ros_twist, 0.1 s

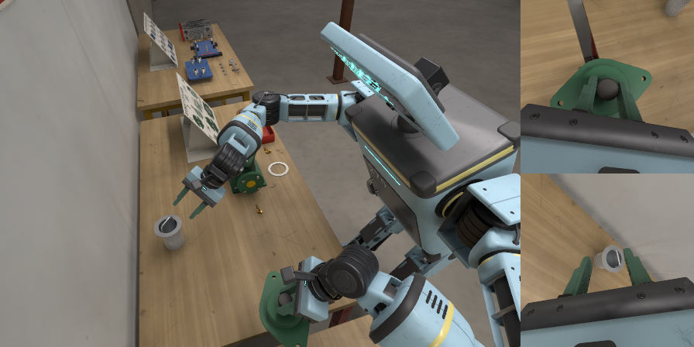R 704 -110 1047, 71 -2 -71, 59 -54 60, 50. L 522 231 1049, 50 -26 -83, -46 -89 0, 31. Base. Camera 621 487 1703, -17 -70 -69, -96 28 -5

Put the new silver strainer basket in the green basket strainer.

right_twist: {linear: {x: 0.039, y: -0.090, z: -0.090}, angular: {x: 0.00, y: 0.00, z: 0.00}}
right_gripper: {position: 0.050}
left_twist: {linear: {x: 0.000, y: 0.000, z: 0.000}, angular: {x: 0.00, y: 0.00, z: 0.00}}
left_gripper: {position: 0.000}
cmd_vel: {linear: {x: 0.000, y: 0.000}, angular: {z: 0.00}}
